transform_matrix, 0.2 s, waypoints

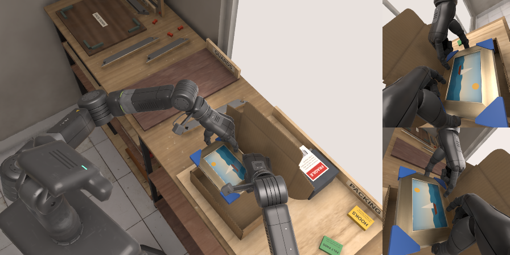R 466 -179 161, 12 10 -99, 72 68 15, 52, tips 15 1 124, 15 92 125, 6 44 74, -10 40 66, -21 39 59. L 499 -60 162, 5 -14 -99, -29 95 -15, 52, tips 15 -1 124, 15 -92 125, 6 -43 75, -10 -40 66, -22 -39 59. Base. Camera -21 -363 1158, 43 35 -83, 64 -77 0
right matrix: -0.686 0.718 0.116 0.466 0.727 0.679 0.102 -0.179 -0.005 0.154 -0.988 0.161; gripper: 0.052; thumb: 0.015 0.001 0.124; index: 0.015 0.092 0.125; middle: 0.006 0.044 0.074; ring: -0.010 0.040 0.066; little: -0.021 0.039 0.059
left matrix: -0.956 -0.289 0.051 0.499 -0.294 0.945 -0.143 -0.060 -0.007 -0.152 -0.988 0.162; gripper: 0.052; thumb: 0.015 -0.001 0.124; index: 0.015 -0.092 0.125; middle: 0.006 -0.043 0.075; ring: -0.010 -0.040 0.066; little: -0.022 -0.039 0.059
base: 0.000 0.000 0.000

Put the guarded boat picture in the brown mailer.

right matrix: -0.682 0.722 0.119 0.467 0.732 0.672 0.112 -0.172 0.000 0.163 -0.987 0.164; gripper: 0.037; thumb: 0.025 0.022 0.124; middle: 0.007 0.044 0.075; little: -0.021 0.039 0.060
left matrix: -0.954 -0.295 0.049 0.496 -0.299 0.942 -0.155 -0.063 0.000 -0.162 -0.987 0.163; gripper: 0.037; thumb: 0.024 -0.022 0.124; middle: 0.006 -0.043 0.074; little: -0.021 -0.039 0.059
base: -0.006 -0.026 0.000
